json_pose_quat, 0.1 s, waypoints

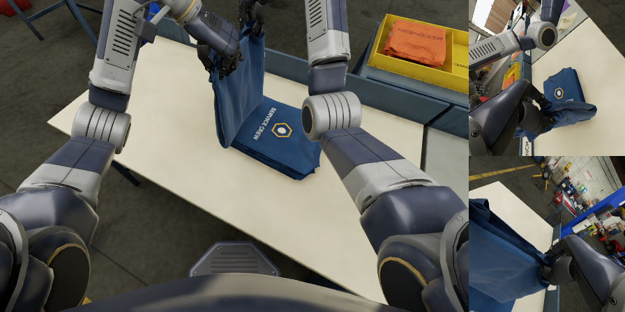R 686 -47 367, 16 3 -99, 56 82 12, 4, tips 20 38 124, 22 59 127, 4 55 126, -13 50 122, -28 50 109. L 508 31 367, 21 2 -98, 18 98 5, 5, tips 14 -29 124, 21 -47 125, 8 -49 125, -12 -48 122, -28 -88 110. Base. Head 0 60. Camera 101 -2 684, 49 0 -87, 0 -100 0
{"right": {"position": [0.686, -0.047, 0.367], "rotation": [0.075, 0.300, 0.950, 0.037], "gripper": 0.004, "thumb": [0.020, 0.038, 0.124], "index": [0.022, 0.059, 0.127], "middle": [0.004, 0.055, 0.126], "ring": [-0.013, 0.050, 0.122], "little": [-0.028, 0.050, 0.109]}, "left": {"position": [0.508, 0.031, 0.367], "rotation": [0.103, 0.092, 0.990, 0.017], "gripper": 0.005, "thumb": [0.014, -0.029, 0.124], "index": [0.021, -0.047, 0.125], "middle": [0.008, -0.049, 0.125], "ring": [-0.012, -0.048, 0.122], "little": [-0.028, -0.088, 0.110]}, "base": [0.000, 0.000, 0.000], "head": [-0.001, 1.050]}

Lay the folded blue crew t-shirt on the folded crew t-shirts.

{"right": {"position": [0.686, -0.046, 0.368], "rotation": [0.075, 0.300, 0.950, 0.036], "gripper": 0.000, "thumb": [0.020, 0.074, 0.105], "index": [0.019, 0.032, 0.115], "middle": [0.005, 0.044, 0.120], "ring": [-0.013, 0.048, 0.121], "little": [-0.027, 0.051, 0.109]}, "left": {"position": [0.508, 0.031, 0.368], "rotation": [0.103, 0.091, 0.990, 0.016], "gripper": 0.000, "thumb": [0.019, -0.067, 0.107], "index": [0.018, -0.027, 0.114], "middle": [0.005, -0.039, 0.120], "ring": [-0.011, -0.043, 0.119], "little": [-0.028, -0.089, 0.110]}, "base": [-0.008, -0.018, 0.004], "head": [-0.001, 1.038]}
